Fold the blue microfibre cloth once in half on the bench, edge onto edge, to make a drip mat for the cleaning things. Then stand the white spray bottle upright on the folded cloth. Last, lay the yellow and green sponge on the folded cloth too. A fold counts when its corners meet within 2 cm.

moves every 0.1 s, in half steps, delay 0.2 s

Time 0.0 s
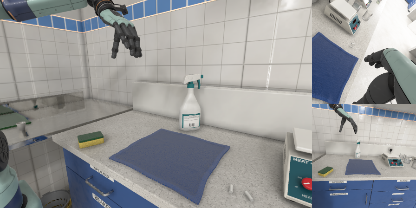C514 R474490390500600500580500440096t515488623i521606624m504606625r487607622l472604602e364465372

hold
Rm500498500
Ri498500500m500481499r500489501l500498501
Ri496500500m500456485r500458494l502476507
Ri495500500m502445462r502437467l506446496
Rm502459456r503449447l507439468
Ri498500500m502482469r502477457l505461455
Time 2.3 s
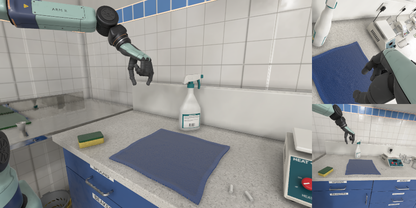C514 R486515403499600500599501489022t515521624i515572625m506543574r490540566l478539559e372462361

R537576541501454497500t500508499i500493499m500500498r500500498l501501498
R537576541502454499500t499495501i499507501m500500502r500500501l500500501
R539576540500454500500r500500501
R539576540500454500500
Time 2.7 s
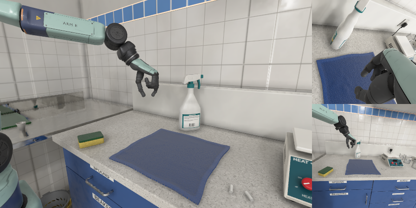C514 R492528410500600500599500515010t515529623i516564624m506543572r490540564l479539558e377462366

R537576541502454499500r500500501l500500501
R537576541502456499500e561520546
R537578541502456499500e562526554
R539578540502454499500e565532559
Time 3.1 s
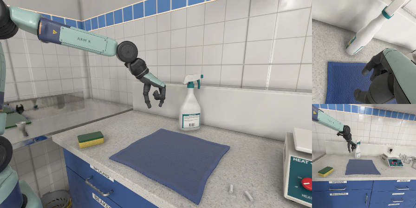C514 R498541417500600500591501541019t515523624i515571625m506543575r490540566l478539559e386464373

R538578538502454499500e568536558
R536574539502454499500e570540557
R534572540502456499500e566546559
R529562533500462500500e559544551
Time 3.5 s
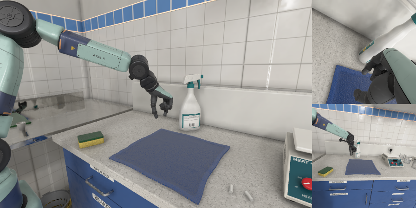C514 R505554424500600500577500563019t515523624i515571625m506543575r490540566l478539560e396469382

R524548525500472500500e545536539
R515530515502482499500e530524524
R508516508
hold
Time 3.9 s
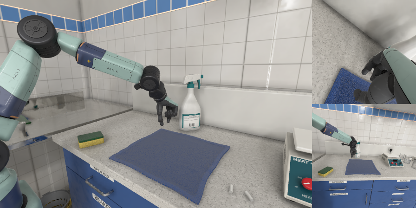C514 R509564429500600500563500578019t515523624i515571625m506543575r490540566l478539560e407476391

hold
hold
R500504500
R500522500
R499538498
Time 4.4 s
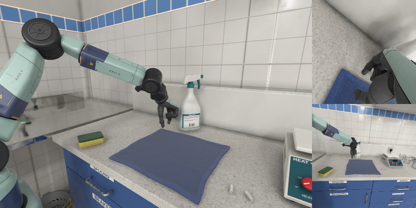C514 R510565430500600500561500579019t515523624i515571625m506543575r490540566l478539560e409478392

R499548498
R499544498
hold
R502508499
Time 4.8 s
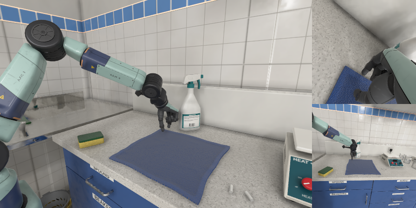C514 R510571430500600501561500579019t515523624i515571625m506543575r490540566l478539560e410479393

R500500500
R500502500t500499500
R500506500
R500508500t500505500i500496500
R497510497t500504500
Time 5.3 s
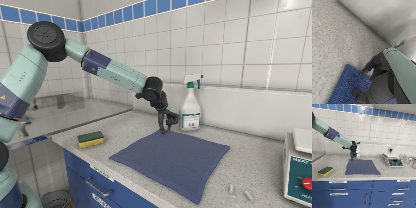C514 R510573429500600500561500579019t515523624i515571625m506543575r490540566l478539560e411480394

R496508495
R495508493t500504500i500496500
R495506493
R495506493t500503500i500496500
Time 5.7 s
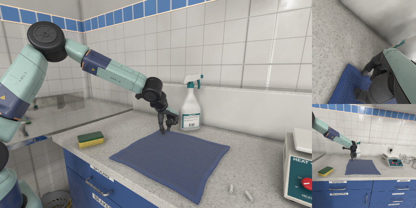C514 R510573429500600500561500579016t515525624i515568625m506543574r490540566l478539560e411480394

R493506494t500503500i500496500
R492506492i500496500
R492506492t500502501i500496500
R494506492t500502501i500495500
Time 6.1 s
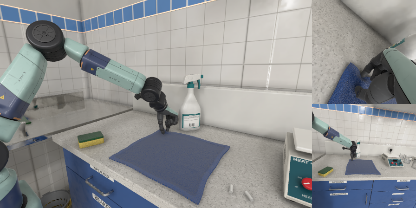C514 R509573428500600500561500579009t515530624i515565625m506543574r490540566l478539560e411479393

R494506492t500501501i500495500
R494506492t500502501i500495500
R494506492t500502501i501495500
Rt500502501i501494500
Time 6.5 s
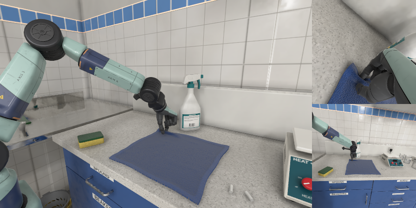C514 R508573427500600501561499579001t515535624i516560626m506543574r490540566l478539560e410478393

R497508497t500503500i501493499
R497508499498500501500t500504500i501494499
Rt500505500i500497499
Rt500503500i501495499
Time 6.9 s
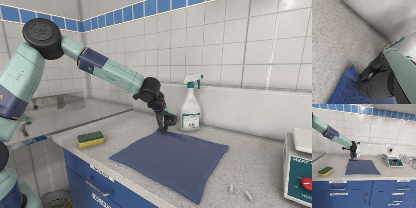C514 R508573426500600501561499579000t515538625i516557627m506543575r490540566l478539560e409478392

Rt501515494i503480493m500500498r500500498l501500499
Rt503527487i506468485m500500497r500500497l501500497
Rt505536480i508460478m500500497
R499508498t505536481m500500497r500500497l501500497
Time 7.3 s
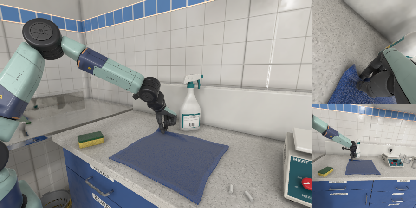C514 R507573426500600500561500579000t515540625i516557627m506543574r490540566l479539559e409478392

Rm500500497r500500497
R494498492m500500497l500500498
R488482483500498500500m500500497r500500497l500500498e482494503
R479454470m500500497l500500498e461490506
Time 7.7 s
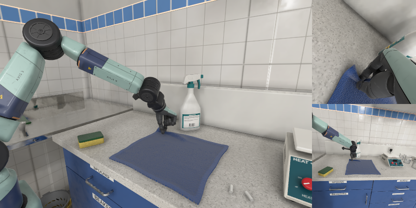C514 R508573426500600500561500579000t515540625i516555627m506543570r490540562l479539556e409478392

R471426458500498500500m500500497r500501497l500501498e446480495
R464404446500498500500m500500497l500501498
R459396439m500500497r500501498
R455394436m500501498r500501498l500501499
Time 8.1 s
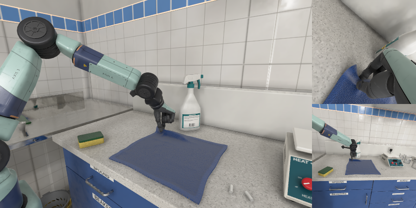C514 R505567422500600500560500580000t515540625i516555627m506544566r490540559l479540553e404476392

R454398433499498503500l500501499
R450406430m500501499r500501499
R449420426r499501499l500501499
R451438432
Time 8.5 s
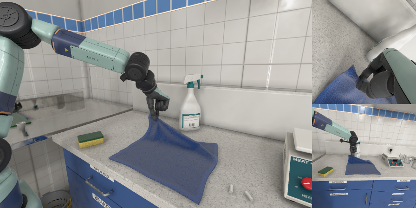C514 R497550412501600500559499580000t515540625i516555627m506544563r490542557l478541552e393468382

R460460443500500500500r500501499
R473478462
Rr500501500
hold
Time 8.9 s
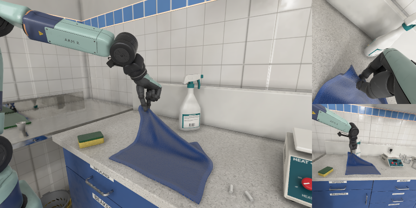C514 R489538400500600500559500581000t515540625i516555627m506545563r490542556l478542551e384463367

hold
hold
hold
R499502498
R491516489
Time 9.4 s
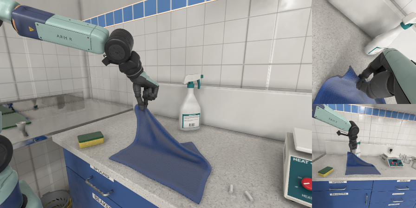C514 R487537398500600500559500581000t515540625i516555627m506545563r490543556l478542551e382462363

R480534478500498500500
R466556460
R456574447500498500500
R447588438
R446596434
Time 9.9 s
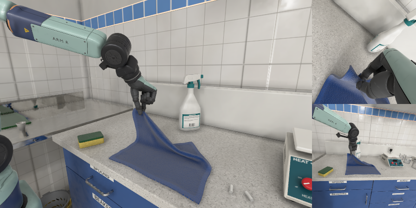C514 R485541395500600500559500581000t515540625i516555627m506545563r490543556l478542551e381461359

R451600441
R460600452t504535481i507463479e510502524
R471586467t503524488i505474487m500500502r500499502l500499501
R482568479t501501497i501497497m500500504r500499504l501498505
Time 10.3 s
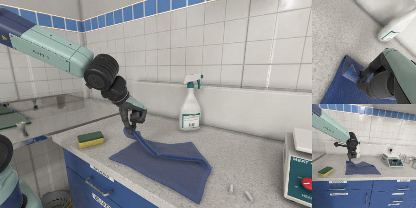C514 R476557384500600501558500581000t516540625i516555627m506545563r490543556l478542551e380460349

R491540489t500485499i499514499m500499509r500497507l501498506
R494520492t500482500i499517499m500499505r500498508l501498507
R495506493t499482501i498518500m500500503r500499505
R495500493t499493501i499507500m500500502r500500502
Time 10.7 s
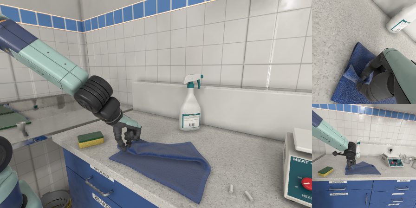C514 R472569380500600500558500581000t516536623i516557625m506544567r490541560l478540555e383461357

R495498493r500500501l500500501
R495498493t500502500i500498500m500500502r500500501
R495500493m500500502
R495500493m500500502
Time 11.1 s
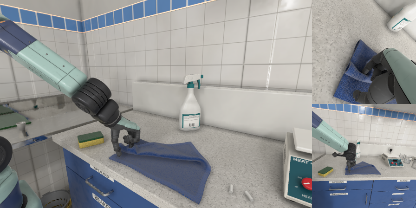C514 R471570379500600500558500581022t515521625i515573625m506544572r490540565l479539559e382461357

R495500493
R493500490
R487500479
R478500468
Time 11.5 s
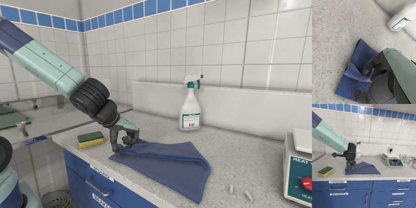C514 R470570378500600500558500581020t515522624i515572625m506544574r490540566l478539559e382460354

R471500458
R468500455
R466500451
R468496451
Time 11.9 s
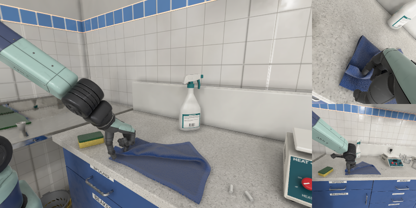C514 R467570373500600500558500581020t515522624i515572625m506544574r490540566l478539559e379460344

R476486454
R489472459
R519454474500504500500e481502495
R551442493498510501500
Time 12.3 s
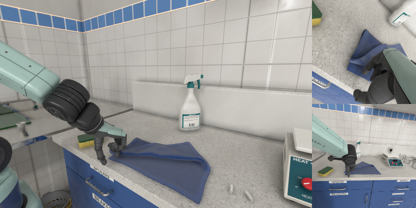C514 R462569365500600500558500581020t515522624i515572625m506544574r490540566l478539559e372462327

R582454519498520501500
R601476542500528500500
R612494559500534500500e583492695
R616500563499536498500e584508708
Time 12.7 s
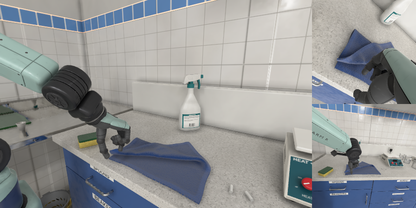C514 R468561363500600500562500578020t515522624i515572625m506544574r490540566l478539559e372461330

R619504565499536498500e583526684
R617506565502536499500
R617506565502536499500
R617506565502538499500
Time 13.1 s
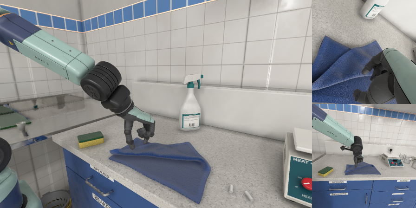C514 R490560374500600499578501562020t515522624i515572625m506544574r490540566l478539559e390463368

R616506563499538498500
R613506565499536498500
R606512566499532498500
R595518566501526497500
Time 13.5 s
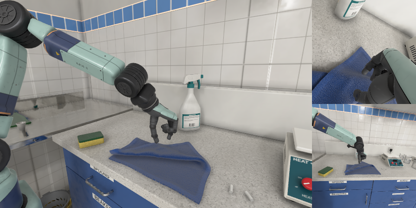C514 R507561383499600500589501546020t515522624i515572625m506544574r490540566l478539559e399471384

R573524558502518499500
R549524544
R526516526
hold
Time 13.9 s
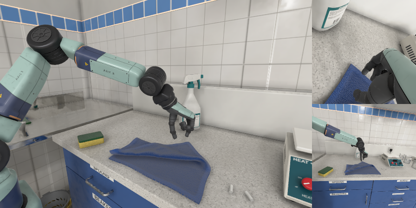C514 R524564394499600500595501532020t515522624i515572625m506544574r490540566l478539559e409482399

hold
hold
hold
R500504500
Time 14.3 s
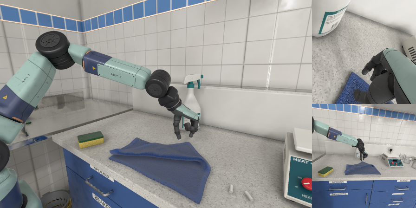C514 R527566397500600500595500530020t515522624i515572625m506544574r490540566l478539559e412485401

R500518504499502498500
R501536506499506498500
R499544507500508500500
R500542504500508500500
R499528503
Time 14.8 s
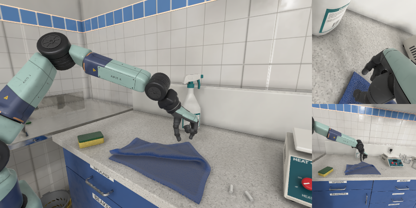C514 R527569398500600500596500528020t515522624i515572625m506544574r490540566l478539559e412486402

R499518503
R500512500
R498510501t500505500i500496500
R497506499
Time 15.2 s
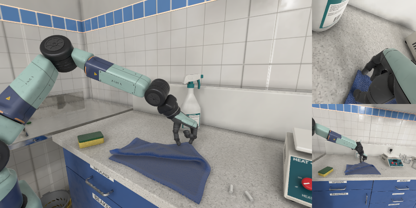C514 R527573398500600500597500526020t515522624i515571625m506544574r490540566l478539559e413488404

R493506499i500496500
R492506497t501505500i500495500
R490506498t500505500
R490506498i500495500
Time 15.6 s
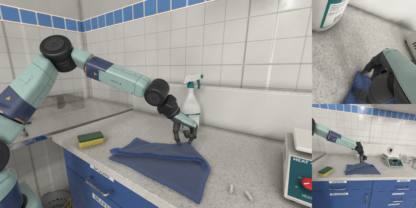C514 R526573398500600500597500526015t515526624i515568625m506544574r490540566l478539559e413488404

R490506498t500504500i500495500
R492506497t500504500i500495500
R492506497t501503500i501495500
R490506498t501504500i501494500
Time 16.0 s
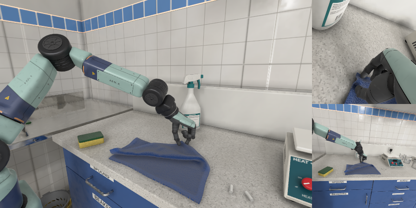C514 R525573398500600500597500526007t515531624i515563626m506544574r490540566l478539559e412487404

R490506498t500504500i501494500
R490506498i501494500
R490506498t500504500i500497499
Rt500504500
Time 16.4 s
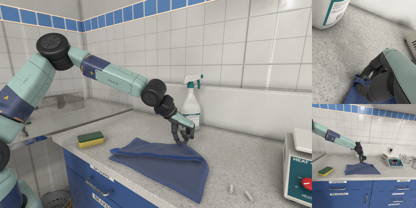C514 R524573397501600500597499525002t515535624i516559626m506544574r490540566l478539559e411487403

Rt500505500
Rt501505500
Rt501506499
Rt502514495i503484495m500500499r500500499l501500499
Rt504526489i506471488m500500497r500500497l501500497
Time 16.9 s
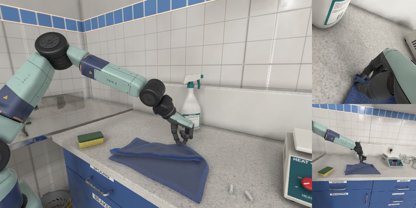C514 R523573397501600500597499525000t514537625i515560626m506544574r490540566l478539559e410486403

Rt506535481i508463480
Ri507466481m500500497r500500497l501500497
Rt505534482m500500497r500500497l501501497
Rm500500497
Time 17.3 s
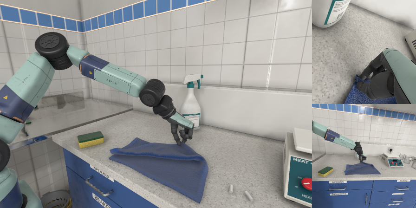C514 R523573397500600500597500525000t514540624i516556625m506544571r490540563l479539557e410486403

R499494494500504500500m500500497r500500497l500500498
R502478480504510498500m500500497l500500498
R504452459509518496500m500500497r500501497l500500498
R507428440516526491500m500500497l500501498
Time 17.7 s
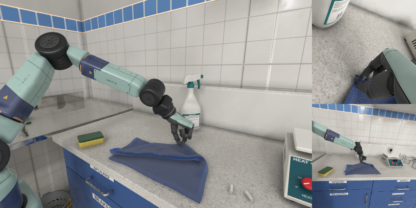C514 R523573397500600500597500524000t514540624i516556625m506544568r490540560l479540554e410486403

R505418430521532489500m500500497
R501422426525536487500r499501499l500501499
R496434425529536487500m500501498l500501499
R492446425529534487500r500501499
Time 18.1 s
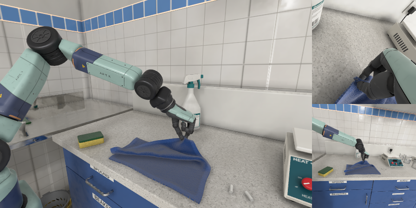C514 R524562388506599509599493509000t514540624i516556625m506544564r490541557l479540552e407482400

R492460425532532488500r500501499
R493476423533532490500
R494490420533532490500r500501499
R495502422534532492500
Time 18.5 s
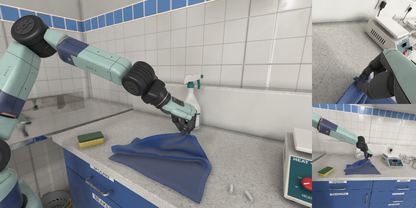C514 R523553376517596524598486487000t514541624i516556625m506545563r490542556l478541551e402476392

R495512426535530491500
R494522431536530493500
R494532435537528495500
R495540437538528497500
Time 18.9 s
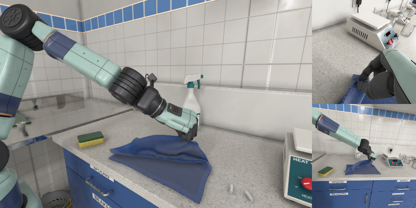C514 R523553363527588539593486467000t514541624i516556625m506545563r490543556l478541551e403471383

R492544436536526498500
R490550435534524498500
R488550436530520498500e557518491
R488552442525516498500
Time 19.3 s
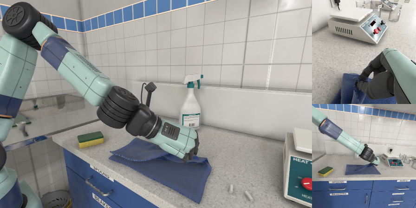C514 R522559353536577552587493450000t514541624i516556625m506545563r490543556l478541551e408471379

R489546453518510497500
R490542465512506497500
R492532475507502497500
hold
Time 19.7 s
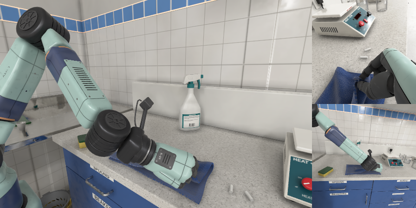C514 R520567344542569559582499443000t514541624i516556625m506545563r490543556l478541551e418475378

R498508494
R499502498
hold
hold
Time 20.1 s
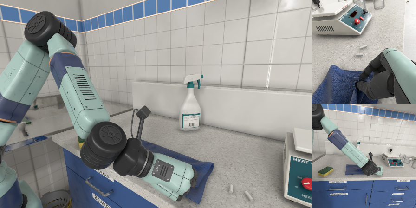C514 R519570342543567561582500442000t514541624i516556625m506545563r490543556l478541551e423477378

Rt506532483i507467482
Rt504521490i504477489m500500502r500499502l500499501
Rt502499498i501498497m500499507r500498506l501499505
Rt501484501i499514500l501497506
Rt501482501i498517500l501499506
Rt501481501i498517501m500500502r500500502
Rt500492500i499506500m500500502r500500502l500500503
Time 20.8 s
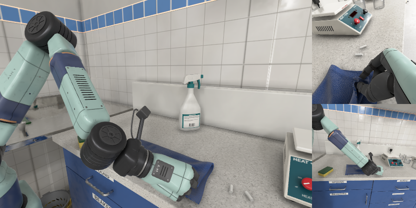C514 R519570342543567561582500442000t514536623i517558624m507544568r490541561l479540555e423477378

Rt500499500m500500502r500500502
Ri500498500m500499504r500500502
Rm500500502r500500502
Rm500500502
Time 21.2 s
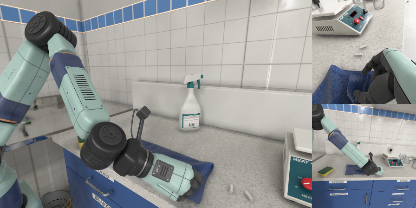C514 R519570342543567561582500442022t515521624i515573625m507544572r490541564l479539559e423477378

Rr500499501
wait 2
R497500484
R497498467
R493498449e519500474
R493494442
R492480440
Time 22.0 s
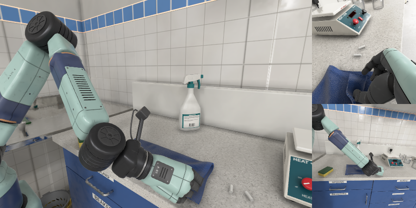C514 R519570340543567561582500442021t515522625i515572625m507544574r490540566l479539560e424478378

R492464447
R491440458
R490426467
R492428477e451468477
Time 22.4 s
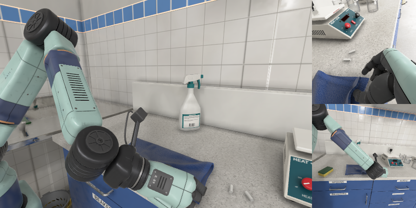C514 R518567330543567561582500442021t515522625i515572625m507544574r490540566l479539560e426477373

R495444483e460474482
R496466491
hold
hold
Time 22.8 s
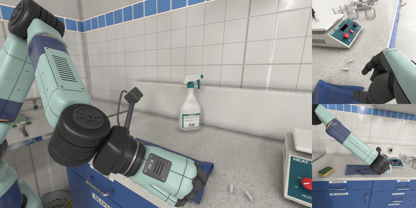C514 R516556326543567561582500442021t515522625i515572625m507544574r490540566l479539560e419472369

hold
hold
R495500509497494499500t500504499i500497499
R487500516493486499500t501515497i502486497m500500498r500501498l500501498
R476502530486478497500t500505499i500496499m499500500r500501500l500501500
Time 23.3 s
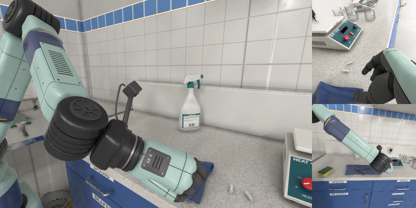C514 R516554325543567561582500442021t515522625i515572625m507544574r490540566l479539560e417471369

R468502538481470497500t501515496i502486496m500500498r500500498l500500498
R462502544477464497500t500499501i500501501m500500501r500500501l500500501
R461502547477462497500t501509498i501492498m500500499r500500499l500500499
R459502548476462495500t499490503i498508503m500500502r500500502l500500501e459482491
